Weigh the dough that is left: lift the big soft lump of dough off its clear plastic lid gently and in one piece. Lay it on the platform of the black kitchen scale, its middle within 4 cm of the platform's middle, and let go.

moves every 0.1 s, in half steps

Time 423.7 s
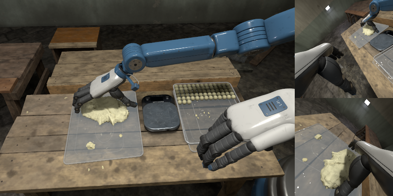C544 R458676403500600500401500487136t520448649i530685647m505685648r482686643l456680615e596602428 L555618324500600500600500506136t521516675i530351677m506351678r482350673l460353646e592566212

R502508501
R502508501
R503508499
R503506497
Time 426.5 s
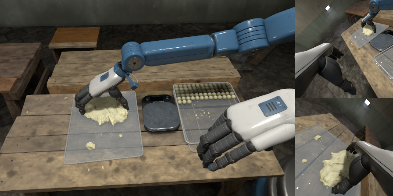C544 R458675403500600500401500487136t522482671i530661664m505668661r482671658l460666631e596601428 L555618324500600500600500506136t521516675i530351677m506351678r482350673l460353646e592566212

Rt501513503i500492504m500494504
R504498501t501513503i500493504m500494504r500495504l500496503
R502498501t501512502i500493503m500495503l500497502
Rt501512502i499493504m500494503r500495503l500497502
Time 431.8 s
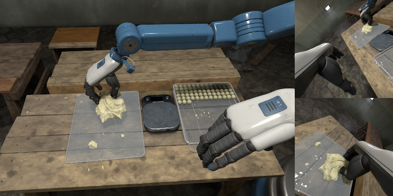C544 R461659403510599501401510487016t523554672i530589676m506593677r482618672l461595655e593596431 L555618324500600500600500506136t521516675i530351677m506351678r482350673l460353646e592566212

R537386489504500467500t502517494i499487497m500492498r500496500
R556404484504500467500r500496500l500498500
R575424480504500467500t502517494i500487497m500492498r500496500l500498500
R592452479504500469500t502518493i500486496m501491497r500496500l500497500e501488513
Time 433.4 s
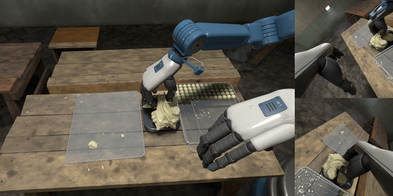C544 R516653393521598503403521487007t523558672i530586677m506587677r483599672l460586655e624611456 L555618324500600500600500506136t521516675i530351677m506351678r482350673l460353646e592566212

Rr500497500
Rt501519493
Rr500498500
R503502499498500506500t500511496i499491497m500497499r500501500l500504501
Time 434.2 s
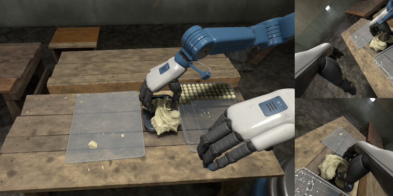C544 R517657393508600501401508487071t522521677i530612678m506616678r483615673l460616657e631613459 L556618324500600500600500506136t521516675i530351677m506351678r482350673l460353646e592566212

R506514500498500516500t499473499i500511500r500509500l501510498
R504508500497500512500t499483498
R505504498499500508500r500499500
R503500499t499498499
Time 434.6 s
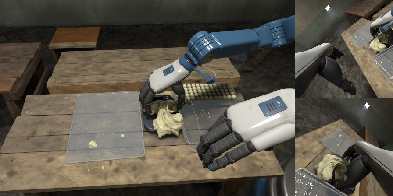C544 R517659393500600500401500487099t522500675i530621678m506620678r483622673l461623655e637615460 L555618324500600500600500506136t521516675i530351677m506351678r482350673l460353646e592566212

R503500499t499502500
R500494500499500502500t499505501
R501484498t499507501
R503472499t499507501
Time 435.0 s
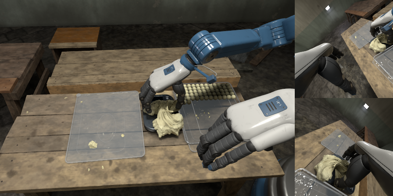C544 R517658393500600500401500487094t521505676i530621678m506620678r483621673l461623655e637615461 L555618324500600500600500506136t521516675i530351677m506351678r482350673l460353646e592566212

R503462499t499507501
R501450498t500506501
R501440498
R501432498
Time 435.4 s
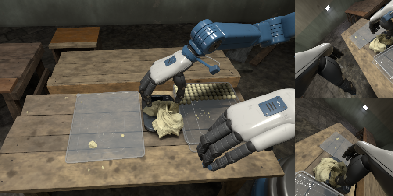C544 R517647393499600500401499487086t521513677i530621678m506620678r483621673l461623655e635613462 L555618324500600500600500506136t521516675i530351677m506351678r482350673l460353646e592566212

R503424499e469474507
R503422499
R502424501
R501436498
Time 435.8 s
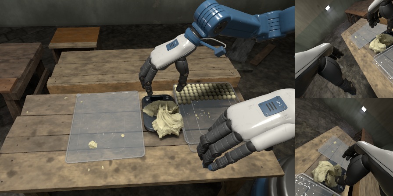C544 R517632393499600500401499487086t521513677i530621678m506620678r483621673l461623655e630608464 L555618324500600500600500506136t521516675i530351677m506351678r482350673l460353646e592566212

R501444498
R501464496
R501480498
hold
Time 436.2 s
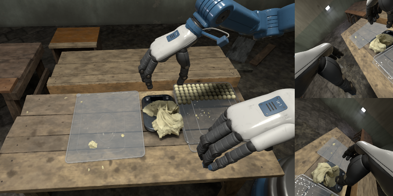C544 R517626393499600500401499487086t521513677i530621678m506620678r483621673l461623655e627606464 L555618324500600500600500506136t521516675i530351677m506351678r482350673l460353646e592566212

hold
hold
hold
hold
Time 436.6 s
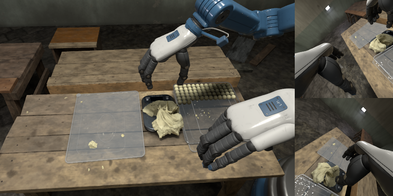C544 R517626393500600500401500487086t521513677i530621678m506620678r483621673l461623655e627606464 L555618324500600500600500506136t521516675i530351677m506351678r482350673l460353646e592566212

hold
hold
hold
hold
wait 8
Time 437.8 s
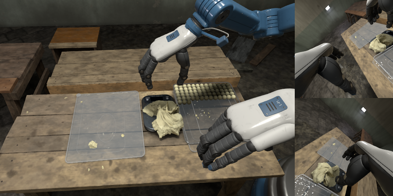C544 R517626393500600500401500487086t521513677i530621678m506620678r483621673l461623655e627606464 L555618324500600500600500506136t521516675i530351677m506351678r482350673l460353646e592566212

done
